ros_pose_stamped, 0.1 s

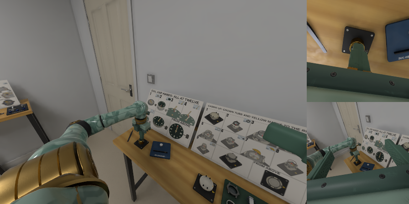R 333 30 1331, 31 95 -7, 95 -31 -1, 110. L 381 499 929, 0 0 -100, 20 -98 0, 0. Base. Camera 124 71 1408, 57 70 -43, 77 -64 0
right_pose: {position: {x: 0.3332, y: 0.0296, z: 1.3307}, orientation: {x: -0.596, y: -0.424, z: -0.550, w: 0.404}}
right_gripper: {position: 0.1100}
left_pose: {position: {x: 0.3811, y: 0.4991, z: 0.9295}, orientation: {x: -0.995, y: -0.101, z: 0.002, w: 0.001}}
left_gripper: {position: 0.0000}
base: {forward: 0.0000, left: 0.0000, turn_left: 0.000}

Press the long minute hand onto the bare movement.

right_pose: {position: {x: 0.3334, y: 0.0298, z: 1.3306}, orientation: {x: -0.596, y: -0.424, z: -0.550, w: 0.404}}
left_pose: {position: {x: 0.3815, y: 0.4992, z: 0.9285}, orientation: {x: -0.995, y: -0.101, z: 0.002, w: 0.001}}
left_gripper: {position: 0.0033}
